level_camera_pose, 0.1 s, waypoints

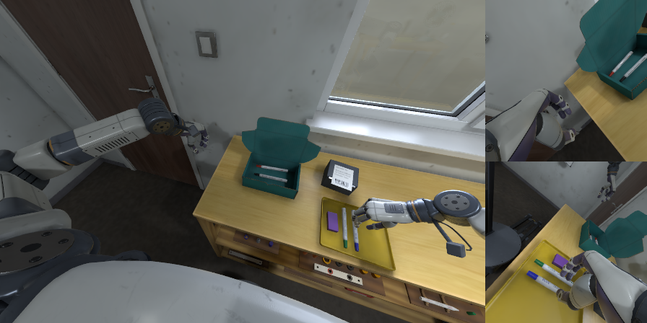R 418 564 202, -5 100 2, -93 -5 36, 23, tips 15 27 124, 24 66 125, 6 66 125, -10 40 66, -22 39 59. L -167 438 455, 0 100 0, -45 0 -89, 26, tips 15 -26 124, 23 -67 125, 6 -68 125, -10 -40 66, -22 -39 59. Base. Camera 629, 0 75 66, 100 0 0
R604641301495600502407495536023t500500500i500500500m500500500r500500500l500500500 L458610364500600500455500411026t500500500i500500500m500500500r500500500l500500500 B500500500

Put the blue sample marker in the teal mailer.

R604641301496600501407496536025t500499500m500501500l500499500 Lt500499500i500501500r500500499
